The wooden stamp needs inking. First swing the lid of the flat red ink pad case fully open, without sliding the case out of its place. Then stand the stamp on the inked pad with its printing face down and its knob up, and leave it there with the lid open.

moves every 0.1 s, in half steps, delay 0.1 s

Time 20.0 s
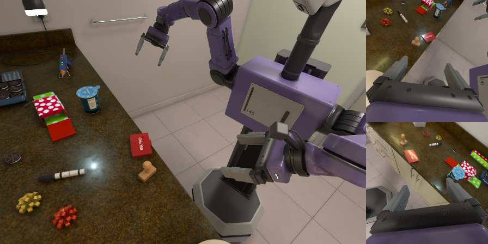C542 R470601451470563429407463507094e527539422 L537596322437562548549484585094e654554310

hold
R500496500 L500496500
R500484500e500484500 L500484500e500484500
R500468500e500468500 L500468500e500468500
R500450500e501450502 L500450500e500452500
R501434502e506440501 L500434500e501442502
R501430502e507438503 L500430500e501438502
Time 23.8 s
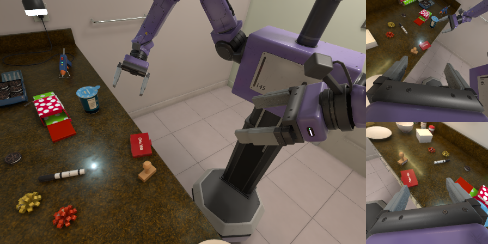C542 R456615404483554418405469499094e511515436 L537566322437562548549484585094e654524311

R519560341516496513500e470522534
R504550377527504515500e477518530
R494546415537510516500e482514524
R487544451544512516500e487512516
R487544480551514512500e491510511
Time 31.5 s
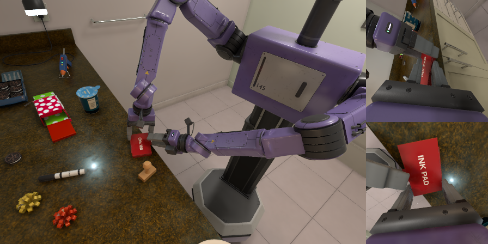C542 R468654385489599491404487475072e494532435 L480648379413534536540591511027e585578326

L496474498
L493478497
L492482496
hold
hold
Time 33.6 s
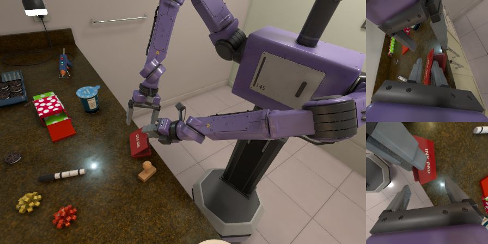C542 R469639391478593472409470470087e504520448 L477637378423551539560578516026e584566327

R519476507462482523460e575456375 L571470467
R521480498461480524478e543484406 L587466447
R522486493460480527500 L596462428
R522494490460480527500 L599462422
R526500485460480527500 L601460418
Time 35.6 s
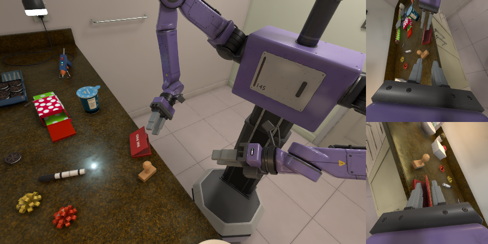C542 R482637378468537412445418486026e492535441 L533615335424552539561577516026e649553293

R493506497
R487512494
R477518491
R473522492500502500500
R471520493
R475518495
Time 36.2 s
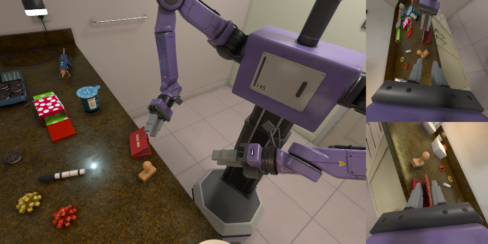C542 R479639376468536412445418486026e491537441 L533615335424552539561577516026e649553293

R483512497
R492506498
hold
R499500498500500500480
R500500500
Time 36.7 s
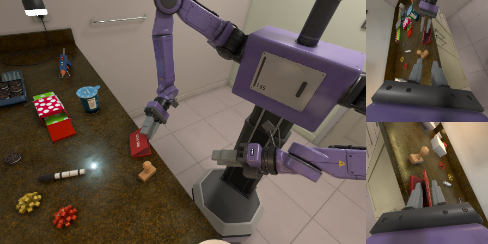C542 R476642376468536413445418486026e489540440 L533615335424552539561577516026e649553293

hold
hold
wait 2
R499496498501500494500
R496492498504500488500
R491486497507500474500
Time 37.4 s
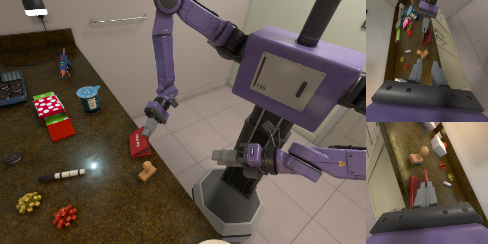C542 R476642376468537413444418486004e489539440 L533615335424552539561577516026e649553293

R486482497510500464500
R482478495512500456500e539444486
R479476494512500453500
R477478494513500451500
R474478493513500451500
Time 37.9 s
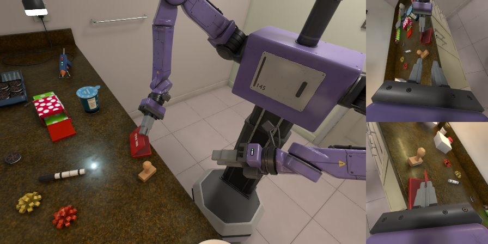C542 R473638375479549415426436481004e496529438 L533615335424552539561577516026e649554293

R472482495514502449500
R471484496514502449500
R469486494514502449500
R469488494513500451500
R471490493513500451500
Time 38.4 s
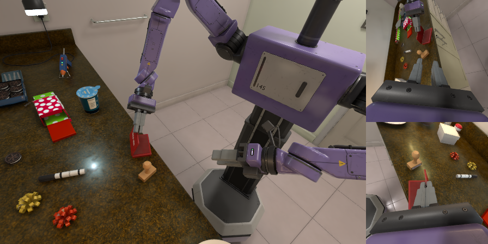C542 R468635373497560420409466477004e499526436 L533615335424552539561577516026e649553293

R471492493513500451500
R471496493514500449500
R471500493514502449500
R471502493514502449500
R471504493514502452500e473548470
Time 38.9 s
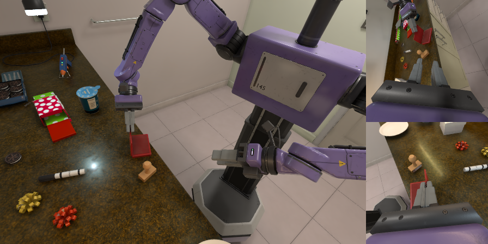C542 R462634372518564425403499475004e496531430 L533615335424552539561577516026e649553293

R475504495511500459500
R481504496509500467530
hold
L501500502
hold
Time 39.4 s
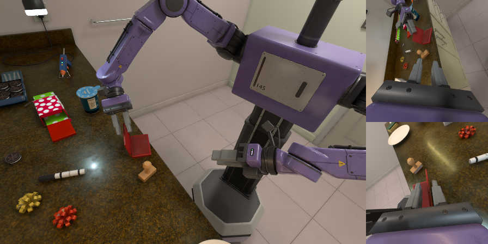C542 R458634371533563430406523476034e493537427 L532615334424552539561577516026e649553293

hold
R491502497
R479506494501500504500
R463514491500500514500
R453520488499498524500
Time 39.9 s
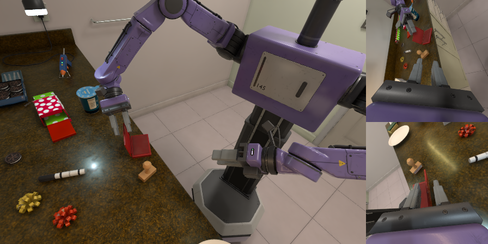C542 R456635371533563430406523476034e492539427 L533615335424552539561577516026e649553293

R453526488502498535500
R457530490502498542500
R466534492501500545500
R473534492501502545500
R478536493501502545500e509494484
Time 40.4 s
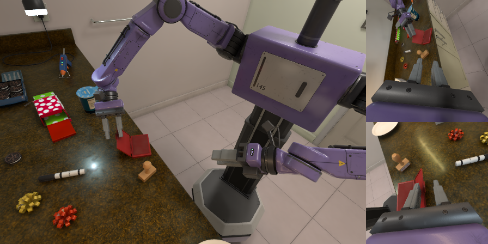C542 R448640368518569430403501475034e492540424 L533615335424552539561577516026e649553293

R481536493503502544500
R486534497501502540500
R492526498500502532500
R496504501499504520500
R498480501499506510500
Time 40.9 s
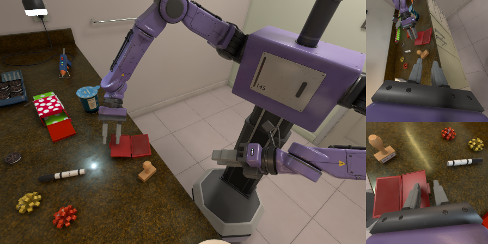C542 R445646367499572430406476477034e493539423 L533615335424552539561577516026e649553293

R502442499501512502500
R505414497502520496526
R518404488503530491500e563416494 L502500499
R531414482506540487500
R547438473506546487500
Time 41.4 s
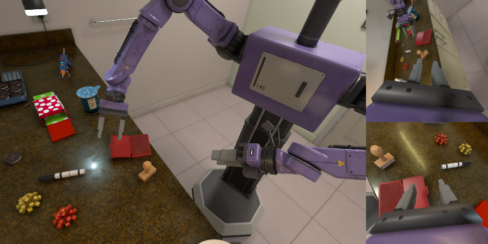C542 R446634367491572432404476487060e501527424 L533615335424552539561577516026e649553293

R554462469507550486500
R560484467506552484500
R564498467506552484500e558466471
R566506465506550484500e556474465
R569508466506550484500e563478453
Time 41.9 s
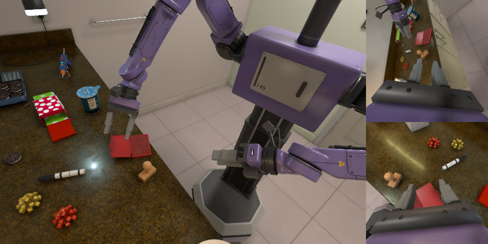C542 R455628361478576439402485516060e510519421 L533615335424552539561577516026e649553293

R569508466508550483500
R569508466508552483500
R569508466507552486500
R570510468507552486500
R571510467507550486500
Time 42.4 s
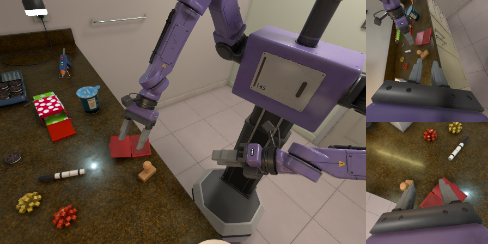C542 R469630354467582453414494550060e527516408 L533615335424552539561577516026e649553293

R571510467506550484500
R567508467506548484500
R560508472506544487500
R549506477504536488500
R537504483502526492500
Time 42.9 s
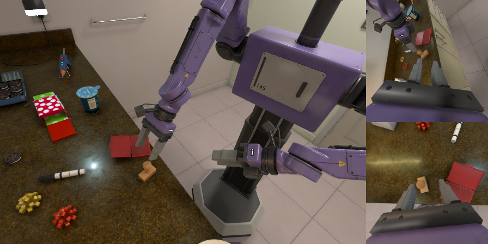C542 R482632348462587468434499575060e536516402 L533615335424552539561577516026e649553293

R522502490
hold
R504500499502502499500
hold
R500500500
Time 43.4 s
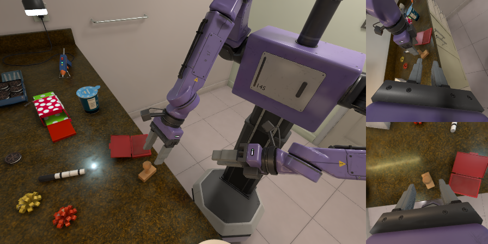C542 R486632346462588472441500581060e538516401 L533615335424552539561577516026e649553293

hold
hold
R496508498
R491518494
R482538488
R474554483
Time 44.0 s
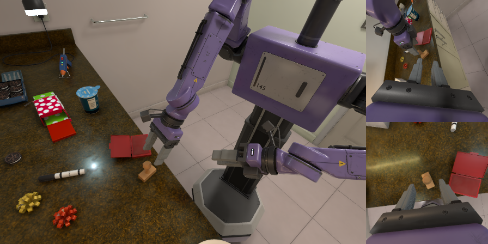C542 R485633345462588472441500580060e537518399 L533615335424552539561578516026e649553293

R473560482
R474556483
R481544486
R486532490
R492520496
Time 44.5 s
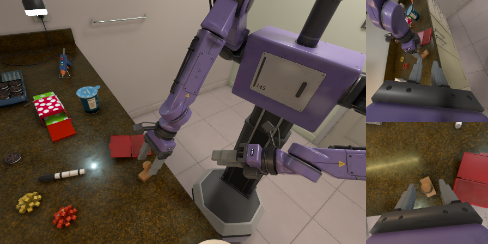C542 R480644342462588472441500581060e533526392 L533615334424552539561577516026e649553293

hold
hold
R500502500500500500460
R500500500500500500460
R500500500500500500460
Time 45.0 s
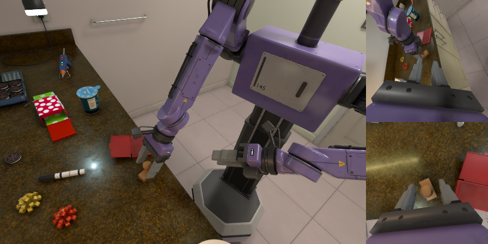C542 R480645342462588472441500580036e533527391 L533615335424552539561577516026e649553293

R500500500500500500472
R500498500
R500488500
R500472500500498500500
R501444502500496500500
R499420506500490500500e470444573
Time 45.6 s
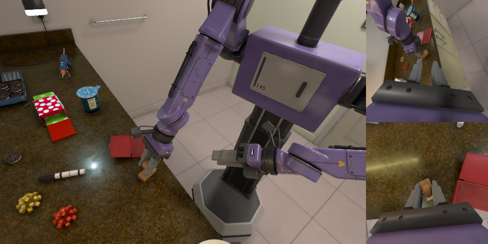C542 R480644342462588472441500580027e533526392 L533615335424552539561577516026e649554293

R494414521500478500500e452440597
R487424538500466500500e434446617
R483452554500456500500
R480474564499452498500
R478492568499450498500
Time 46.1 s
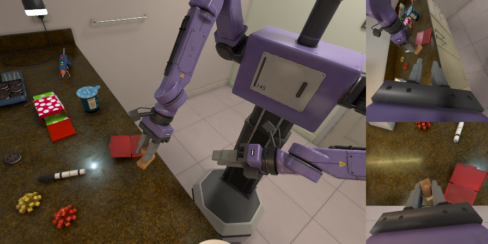C542 R478630347468588466427499568027e521516413 L533615335424552539561578516026e649554293

R479500569500450500500
R479502569500450500500
R479502569500450500500
R480504571500448500500
R480510571500448500500
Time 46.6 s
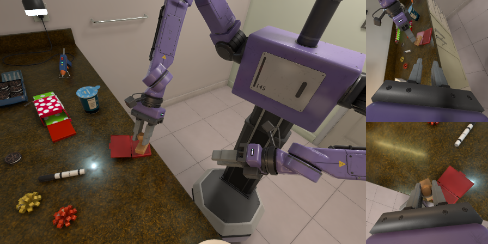C542 R474629359479588458410500544027e506519435 L533615334424552539561578516026e649554293

R484526566500452500500
R486540558499456498500
R491548540500468500500
R496544522
R499530510
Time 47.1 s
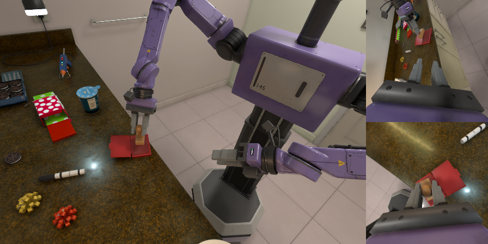C542 R471634371493588453401500515027e494536461 L533615335424552539561577516026e649554293

hold
R500506500
hold
hold
hold
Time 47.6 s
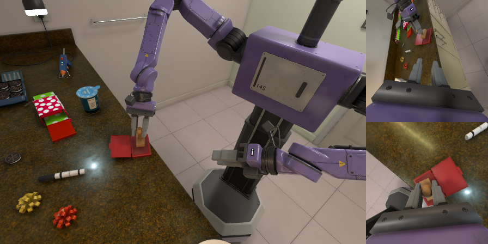C542 R470638372494588453401500511027e493539462 L533615335424552539561577516026e649554293

R500506500
R500512500
R500518500
R498520501
R497518499
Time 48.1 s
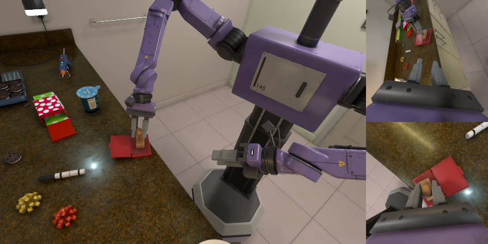C542 R470640372494588454401500511027e492539461 L533615335424552539561577516026e649554293

R500514500
hold
R500504500500500500528
hold
hold
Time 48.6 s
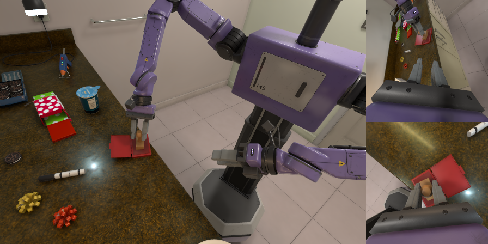C542 R470642372494588454401500511055e491540460 L533615335424552539561577516026e649554293

R500500500
hold
Re496516515
Re491538533
Re487560549
R500500500e487576557
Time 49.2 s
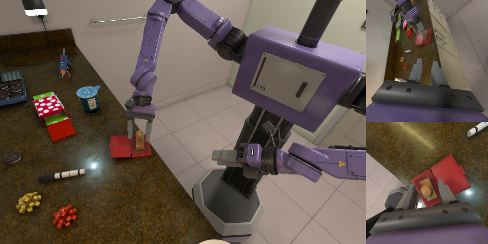C542 R470642372495588454401500511055e490544464 L533615334424552539561577516026e649554293

Re490584560
Re492586553
Re496584548
Re500574539
R499498503e502568532
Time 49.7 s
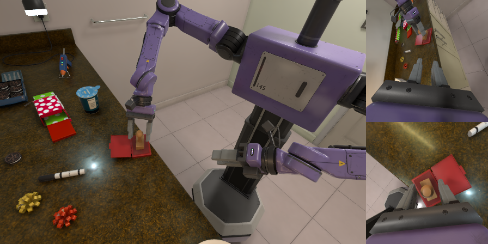C542 R470642372495588454401500511055e489557472 L533615335424552539561577516026e649553293

R498488508
R500474514
R501446531
R504422545
R502408561
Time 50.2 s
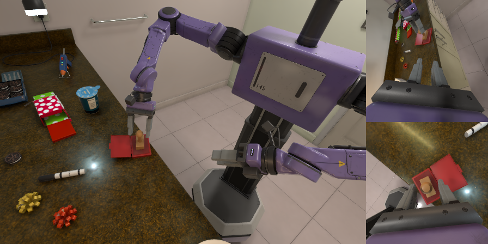C542 R470636376494588454401500511055e492570482 L533615334424552539561577516026e649554293

R502406568e553606565
R501422562e544582545
R501444548e534552533
R500468529
hold
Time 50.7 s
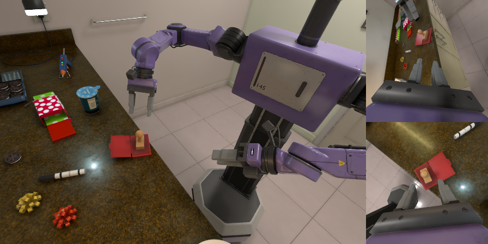C542 R470622386494588453401500511055e500586491 L533615335424552539561577516026e649554293

hold
hold
hold
hold
hold
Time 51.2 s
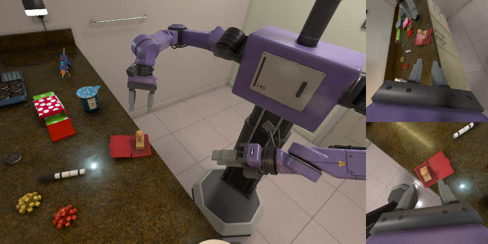C542 R470621387495588453401500511055e500586491 L533615335424552539561577516026e649553293

hold
hold
hold
hold
hold
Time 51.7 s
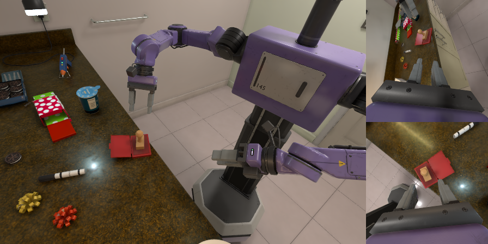C542 R470621387495588454401500511055e500586491 L533615335424552539561577516026e649553293

done
